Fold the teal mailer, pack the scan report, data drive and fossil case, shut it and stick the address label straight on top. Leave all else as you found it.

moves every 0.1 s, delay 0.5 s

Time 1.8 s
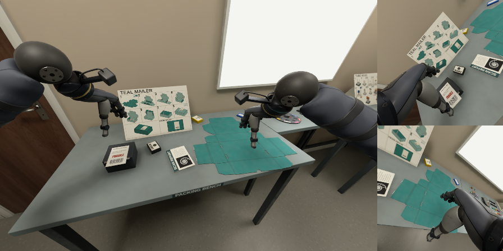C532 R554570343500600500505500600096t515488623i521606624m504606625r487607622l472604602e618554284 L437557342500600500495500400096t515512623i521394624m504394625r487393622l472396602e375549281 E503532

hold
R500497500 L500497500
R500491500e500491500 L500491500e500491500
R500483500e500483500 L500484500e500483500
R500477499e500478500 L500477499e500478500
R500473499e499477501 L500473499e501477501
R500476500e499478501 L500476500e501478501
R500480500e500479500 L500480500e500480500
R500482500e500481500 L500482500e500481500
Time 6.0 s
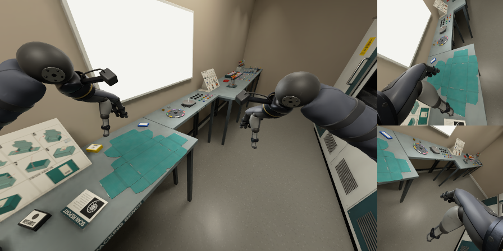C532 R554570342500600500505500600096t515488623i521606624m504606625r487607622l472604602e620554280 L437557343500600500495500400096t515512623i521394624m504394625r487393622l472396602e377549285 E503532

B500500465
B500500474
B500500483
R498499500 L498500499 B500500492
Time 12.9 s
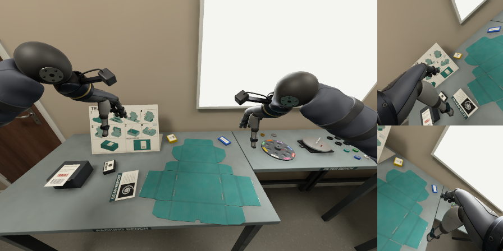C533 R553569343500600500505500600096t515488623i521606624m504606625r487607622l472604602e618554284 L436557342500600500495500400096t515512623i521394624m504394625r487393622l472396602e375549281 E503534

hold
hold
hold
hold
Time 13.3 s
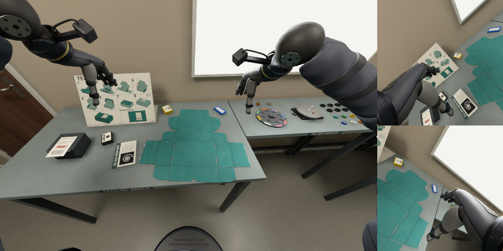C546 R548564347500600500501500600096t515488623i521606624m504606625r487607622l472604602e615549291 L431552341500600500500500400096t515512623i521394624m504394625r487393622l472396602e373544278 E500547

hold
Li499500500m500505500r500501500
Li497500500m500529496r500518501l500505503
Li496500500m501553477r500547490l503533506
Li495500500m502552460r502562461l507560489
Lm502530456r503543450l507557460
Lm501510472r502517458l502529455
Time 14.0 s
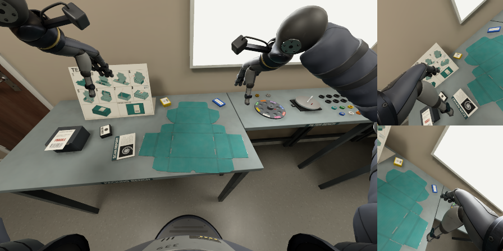C548 R548564348500600500500500600096t515488623i521606624m504606625r487607622l472604602e615549292 L431552341500600500500500400096t515512623i521394624m504395625r487393622l472396602e373543277 E500548

Lm500501489r501502481l501505470
Lm500501497
Lr500500498l500499496
Rm500499500 Ll501500498
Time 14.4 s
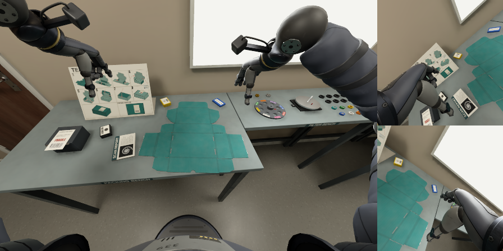C548 R548564348500600500500500600096t515488623i521606624m504606625r487607622l472604602e615549292 L431552341500600500500500400073t515512623i516395624m506454587r489458586l478456591e373543277 E500548

Ri498500500m500488501r500494501l500499500 Lr500500499
Ri496500500m500457488r500467498l502482507
Ri495500500m502442464r502439474l505451500
Rm502457455r502446453l507438474
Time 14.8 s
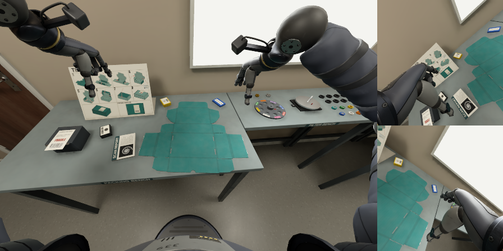C548 R548564348500600500500500600096t515488623i521606624m504606625r487607622l472604602e615549292 L431552341500600500500500400072t515512623i515395624m506456575r490460567l478461560e373543277 E500548

Ri498500500m502481466r504471452l505457454
Rr502493474l503486462
Rm500498493r500499492l501500481
Rm500500495r500500494l501501493
Rm500500497
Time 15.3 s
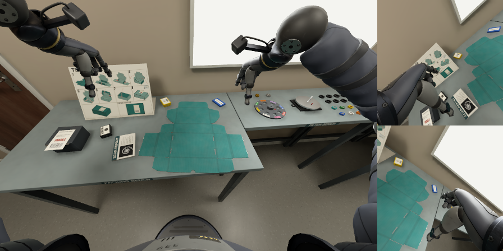C548 R548564348500600500500500600076t515488623i517605624m505553602r486555608l474567608e615549292 L431552341500600500500500400072t515512623i515395624m506457575r490460566l479461560e373543277 E500548

Rr500500498
Rr500500499
hold
hold
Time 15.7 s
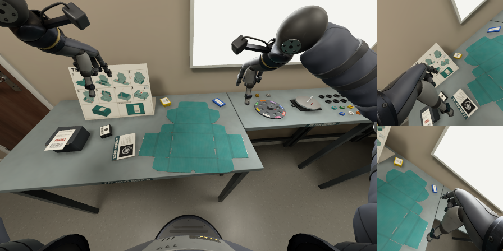C548 R548564348500600500500500600072t515488623i515605624m506543576r490540570l479539562e615549292 L431552341500600500500500400072t515512623i515395624m506457575r490460566l479461560e373543277 E500548

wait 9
R500505501500496500500t500502500i500499500 L503507502500504500500t500498500i500504501
R501511503501492500500t500510501i500491501 L506514506500509500500t500490501i500516501
R502518506501488501500t500513501i500488501 L509522509501513499500t500487501i500517497
R502522508501485501500t500513499i500485495 L511528511501516499500t500487499i500513493
R501525508501483501500t500512493i500486489 L512531512501518499500t500488493i501513483
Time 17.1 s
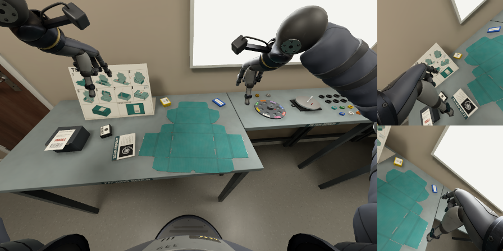C548 R548564348500600500500500600072t515488623i515606624m506543574r490540566l479539560e615549292 L431552341500600500500500400072t515512623i515395624m506457575r490460566l479461560e373543277 E500548

R501526508501482501500t500513485i500486484 L512531512501519499500t500487485i500507490
R502526509501482501500t501511485i500496493 L512531512501519499500t500489485i500503493
R502526509501482501500t500504491i500497493 L513532513501519499500t500494496i500501499m500500499
R502526509501482501500t500502498i500499500 L513532513501519499500t500491500i502511494m500500497r500500498l500499498
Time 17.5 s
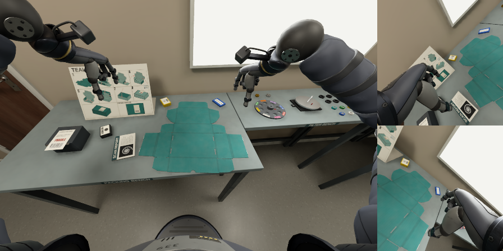C547 R548571350499600501483499599052t515501624i515591624m506543574r490540566l479539560e618554289 L435561345501600501482501402049t515499624i515413621m506457575r490460566l479461560e372548277 E500548

R502526509501481501500t499501498i500498497 L512531512501518499500t500499499i500501500m500500499r500500499l500499500
R501526508501481501500t500501498 L512531512501518498500t501492495i501506497m500500499r500500498l500500499e505510507
R501526508501482501500e500510498 L513532512501519498500t500503496i499495500m500500502r500500501l500500501e507512509
R502527508501482501500 L513531513502519499500e509515511
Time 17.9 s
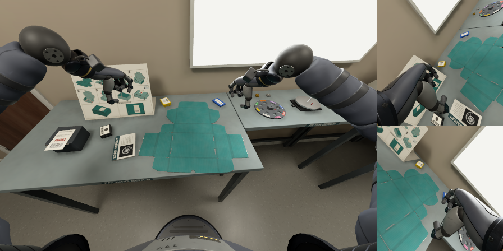C547 R549582354498600502457498590032t516515609i516580611m506543574r490540566l479539560e621560285 L440574350502600501454502411031t516485610i515421610m506457575r490460566l479461560e372555278 E500548

R502527509501482501500 L513531513502519499500i499495501m500500501l500500501
R501526509501481501500 L512532512501519499500
R502526509501481501500 L512532512501519499500
R502526509501482500500 L512531512501518499500
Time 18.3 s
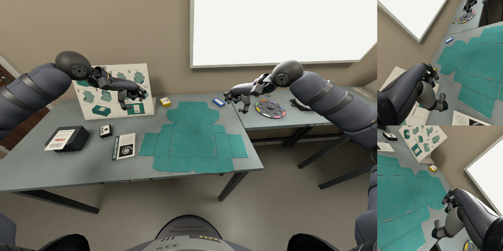C548 R549594358496600502434496575030t516516607i516578608m506543574r490540566l479539560e621565283 L446588356504600501431504428022t516479608i517427607m506457573r490460565l479461559e375560281 E500548

R502526509502482500500 L513531513501518499500
R501527508502481501500 L513531513502519499500
R501528508501482501500 L512532512502519500500
R501529509501483501500 L511534511501518500500
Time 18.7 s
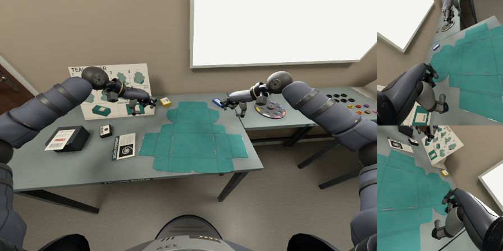C548 R550606362494600502416494553030t516516607i516578608m506543574r490540566l479539560e618571286 L451602361506600501413506450029t516483607i516422608m506457574r490460566l479461560e381567287 E500548

R501532507501485500500 L510536510501515500500
R501533505501489500500 L507535507501510499500e520512510
R501532503501494500500 L504533504501506500500
R501529500500497500500 L502530501501503500500
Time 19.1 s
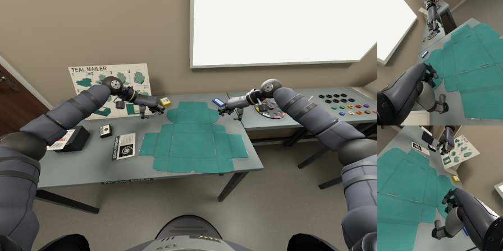C548 R550617365492600501404492528030t516516607i516578608m506543574r490540566l479539560e612577290 L457616367508600501403508476029t516483607i516422608m506457574r490460566l479461560e391575295 E500548

R500526499e495506500 L500527500
R500519500e497504500 L499519500
R500510501 L500511500
R500507500 L500507500
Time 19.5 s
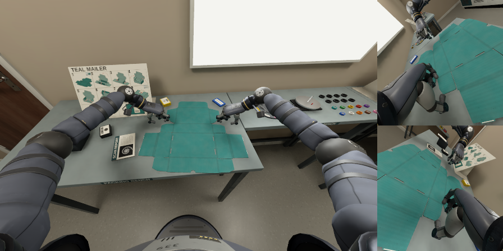C548 R551632368491600501401491512030t516516607i516578608m506543574r490540566l479539560e605583294 L460632370509600500401509493029t516483607i516422608m506457574r490460566l479461560e400581300 E500548

R500507499 L500506500
hold
L500504499
L500504500t501501500
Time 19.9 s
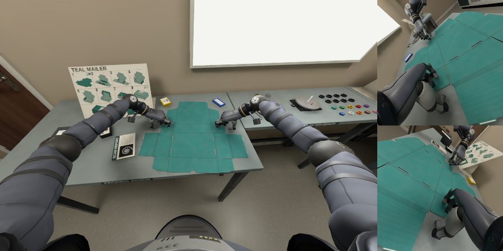C548 R551640368491600500401491511030t516516607i516578608m506543574r490540566l479539560e603585294 L460640370509600500401509494029t516483607i516422608m506457574r490460566l479461560e403585300 E500548

R500503500500500500500t501499500
hold
R499503500 L501504500
R494503500 L506503499
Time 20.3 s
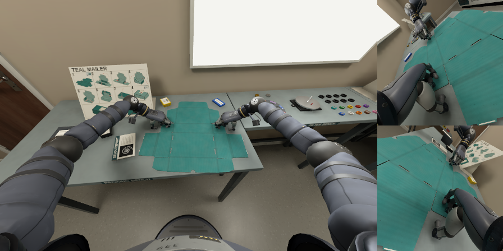C547 R551641368491600501401491511029t515516607i516578608m506543574r490540566l479539560e603586295 L460641371509600501401509494029t515483607i516422608m506457574r490460566l479461560e403585300 E500548

R489503500t502499501 L512503499
R487503500 L516503499
R488502500t501499500 L516502499
R491499500 L511499499
R495495500 L505495500
R495491500t500501500 L505491500t501499500
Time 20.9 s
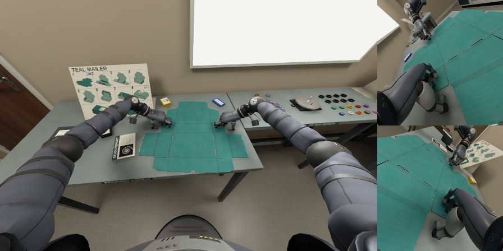C547 R549641368492600501401492511030t516516607i516578608m506543574r490540566l479539560e602586295 L463641370509600501401509494030t516484607i516422608m506457574r490460566l479461560e404586301 E500548

R494488499 L506488499
R490484499t499503499 L510484499e500491504
R485481500t499504498 L515481499t500496498
R480480500 L520480499
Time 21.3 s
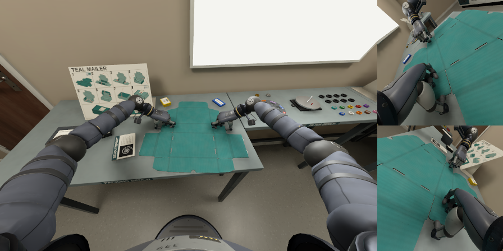C548 R546641368492600501401492511032t517514608i516578608m506543574r490540566l479539560e601586295 L467641370508600501401508494031t516486608i516422608m506457574r490460566l479461560e405586301 E500548

R475483500t499507497 L525483498t499493497
R470488500t499509496 L530488498t499492496
R468495500499499503500 L532495499499501497500t499491497
R468504501499499504500t499508497 L532505500498501496500t500493497
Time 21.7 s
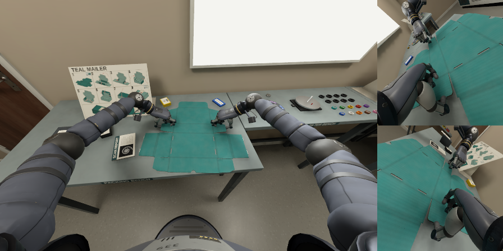C547 R544635368492600501401492511034t517511609i516578608m506543574r490540566l479539560e602584296 L468635370508600501401508493034t517489609i516422608m506457574r490460566l479461560e405583302 E500548

R472512503499500505500e490507504 L529512501498500495500
R476515503499500509500t501498501 L524515502499500492500
R480515503500500512500t501493502 L520516502500500488500t501506502
R482511502501500515500t501494502 L517514501500500485500t501506502
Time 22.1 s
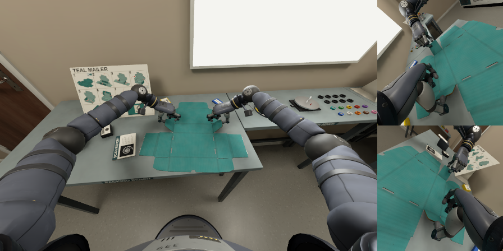C547 R535625370492600503401491511027t515518606i516578608m506543574r490540566l479539560e600582301 L477625371509600502401509494028t515482606i516422608m506457574r490460566l479461560e408580307 E500548

R486511499502500515500t501496501 L513511498501500485500t501505502
R492514498502500513500t500496501 L508514497501500487500t500504501
R495516499501500511500 L505516499501500489500t500503501
R497516501501500508500 L503516501501500491500t500502500
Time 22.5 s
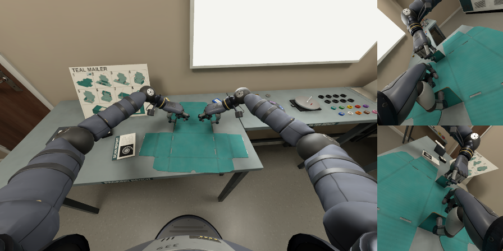C548 R524628368480598502403480511025t516520605i516578608m506543574r490540566l479539560e596585299 L489628369520598501402520494025t516479605i516422608m506457574r490460566l479461560e412584305 E500548

R499514501501500506500t500498500 L501514500500500494500
R500508500 L500508499500500497500
R500504499500500501500
hold
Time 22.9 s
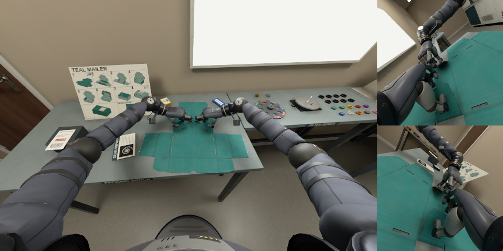C547 R519634369462592504408461510030t516516607i516578608m506543574r490540566l479539560e593594297 L494634369538592502408539494030t516484607i516422608m506457574r490460566l479461560e415594302 E500548

Rt501499500
hold
hold
R500494500499500496500t502499500 L501494500499500503500e495491504
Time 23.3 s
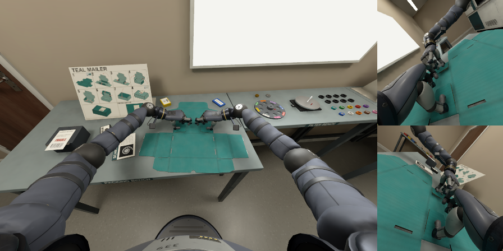C547 R518637369456590506411456510030t515516607i516578608m506543574r490540566l479539560e591597296 L494637370544590503410544495030t515484607i516422608m506457574r490460566l479461560e416597301 E500548

R500483500498500493500 L500484500499500507500t501501500
R503473501499500491500 L496474501500500510500
R508470499499500488500e512473509 L492470499499500512500
R515469495499500486500t499500500e516469507 L485468496499500514500t500499500
R520472489498500486500t499501500 L479471490499500514500
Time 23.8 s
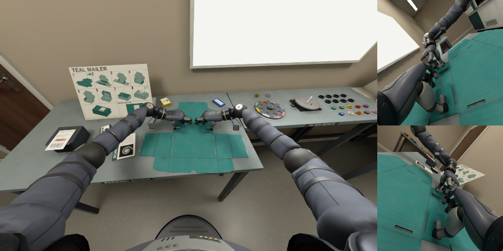C547 R519636369459591505409459510030t516516607i516578608m506543574r490540566l479539560e592596296 L494636369542591502409542494030t516485607i516422608m506457574r490460566l479461560e415595301 E500548

R522484475498500490500 L477484476499500510500
R522496461499500495500 L476497462499500505500
R523503454500500497500 L475504455500500503500
R523504453 L476504455500500502500e461497471
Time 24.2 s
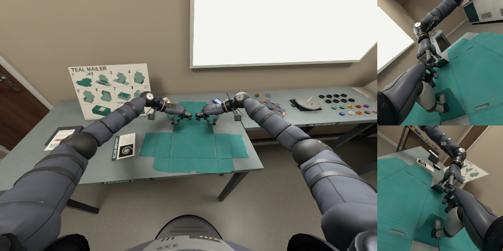C548 R523624368475597503404475511030t517515607i516578608m506543574r490540566l479539560e597585299 L490624368525597502403525494030t516485607i516422608m506457574r490460566l479461560e410584304 E500548

R522506454499499498500e533493465 L476505455499501502500
R522506455499499498500e530490465 L476505456499501502500
R522506455499500498500e528489463 L476506456499500502500
R521506454499500498500e526486462 L476506456499500502500
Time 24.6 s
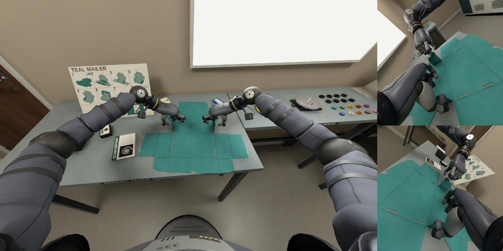C548 R533620353486599502402486511030t516516607i516578608m506543574r490540566l479539560e611581289 L479620354514599502401515493030t516484607i516422608m506457574r490460566l479461560e395581297 E500548

R519509458499500498500e521487465 L479509459499500502500
R517515465499500498500 L482515465
R511522478 L488522478500500501500
R506527490 L494527490
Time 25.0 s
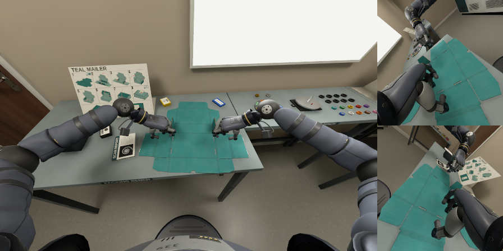C548 R543623333489599502401489511030t516516607i516578608m506543574r490540566l479539560e625577273 L468623335511599501401511494030t516484607i516422608m506457574r490460566l479461560e380578282 E500548

R502529497 L498529497
R500526500 L499526500
R500518500 L500518500
R500510499 L500510500
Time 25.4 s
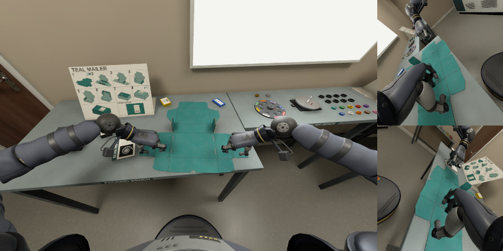C547 R550629318491600501401491512030t516516607i516578608m506543574r490540566l479539560e632573261 L460629320509600501401509493030t516484607i516422608m506457574r490460566l479461560e372576271 E500548

R500507500 L500507499
R500506500 L500506500
R500504500 L500504501
R500503500
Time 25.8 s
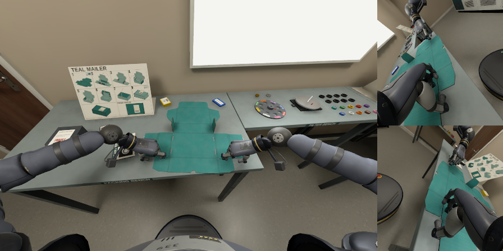C548 R550640317491600501401491511030t516516607i516578608m506543574r490540566l479539560e631577260 L460640319509600501401509493030t516484607i516422608m506457574r490460566l479461560e373580269 E500548

Rt500499500
Lt499501500
R499503500 L502503500
R494503500 L507503500
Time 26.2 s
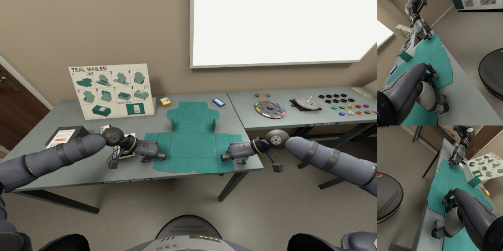C547 R550641317491600501401491511029t516517607i516578608m506543574r490540566l479539560e630578261 L460641319509600501401509493029t516484607i516422608m506457574r490460566l479461560e373581270 E500548

R489503501 L512503500
R486503501 L515503500
R487502500 L515502500
R491499500t501499500 L511499499
R495495500 L505495499
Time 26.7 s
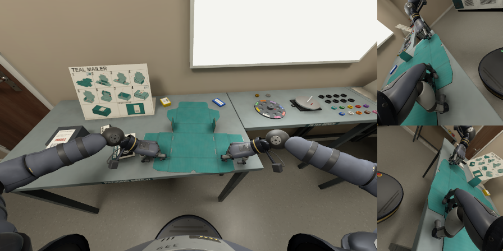C547 R550641317492600501401492511029t516516607i516578608m506543574r490540566l479539560e630578261 L460641319508600501401508493030t516484607i516422608m506457574r490460566l479461560e373581270 E500548

R495491500500499501500 L505491499t501499500
R494488499 L506488500t501498499
R491484499t500503499 L510484499t501497499
R486481500 L514481499t500496498
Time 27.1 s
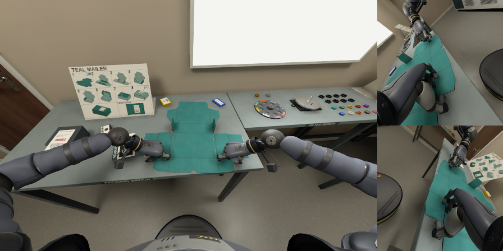C547 R545641317492600501401492511030t515515607i516578608m506543574r490540566l479539560e629580263 L465641319508600501401508493031t515485607i516422608m506457574r490460566l479461560e375582273 E500548

R481481500t500506498 L519481499t500494497e507495514
R476483499t499508497 L524483498t500492496e510498516
R472487499t498511496 L529487498t499490496
R469493500499499503500t498512495 L532493498499501497500t500489496
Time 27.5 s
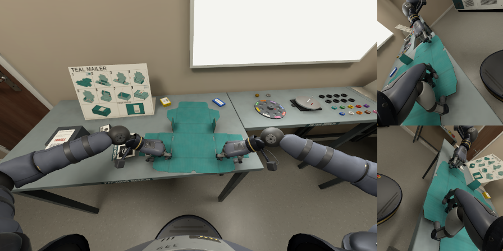C547 R544638317492600501401492511034t516512608i516578608m506543574r490540566l479539560e629579264 L466638319508600501401508493033t516488608i516422608m506457574r490460566l479461560e375581273 E500548

R468502501499500505500t499512496 L532503499498501495500t500489496
R470511502499500507500t500507497e490513511 L529511501498501494500
R475514503499500509500t501500500 L524514502499500491500t502501500
R480514503500499512500t501494502 L520514501499500488500t502507502
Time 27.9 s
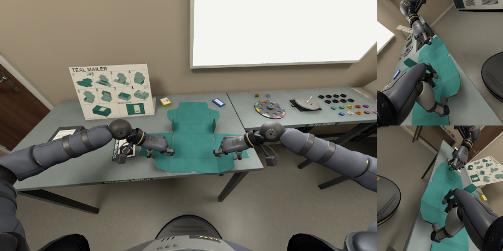C547 R539629318493600502401493511037t517509609i516578608m506543574r490540566l479539560e627578269 L472629320507600502401507493035t516489608i516422608m506457574r490460566l479461560e378580280 E500548

R482509500501499515500t501495502 L518509499500500485500t501506502
R486511498502500515500t501494502 L514511497501500484500t501506502
R491514498502501514500t501494502 L509514498502500486500t500506502
R496516500501501511500t500495501 L504516501501499489500
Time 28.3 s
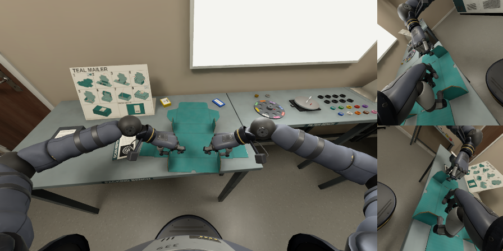C547 R527626318488599502401487511021t515525603i516578608m506543574r490540566l479539560e623582274 L484626319512599502401512494020t515475603i516422608m506457574r490460566l479461560e384584284 E500548

R498516501501500508500 L502516501500500492500t500503500
R499513501501500506500 L501513500500500494500
R499508500 L501508500
R500504499500500501500 Lt499501500
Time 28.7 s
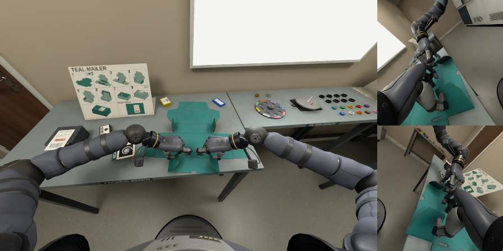C547 R519631318467594504406467510027t516518606i516578608m506543574r490540566l479539560e622589270 L492631318533594502406533494028t517482606i516422608m506457574r490460566l479461560e384591279 E500548

hold
hold
Rt501498500
hold
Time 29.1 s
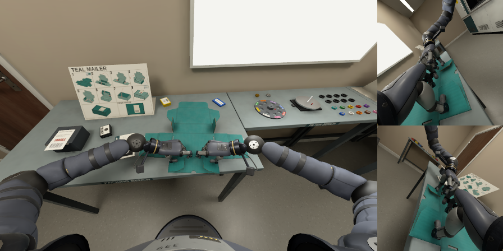C547 R518636318457590505410457510030t516516607i516578608m506543574r490540566l479539560e621593267 L493636318544590503410544494030t517484607i516422608m506457574r490460566l479461560e385596275 E500548

R499503501t502498500
hold
R499502500 L500502500e499498501
R499493500499500497500 L500493500500500503500
